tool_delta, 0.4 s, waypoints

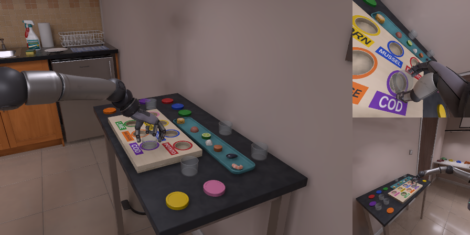R -94 420 803, 0 100 0, 99 0 13, 55, tips 13 5 105, 20 74 105, 5 71 106, -9 35 48. Base. Camera 1336, -1 40 92, 100 2 0

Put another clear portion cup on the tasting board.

R500500485500500500503t500498500i500501500m500503500r500499506
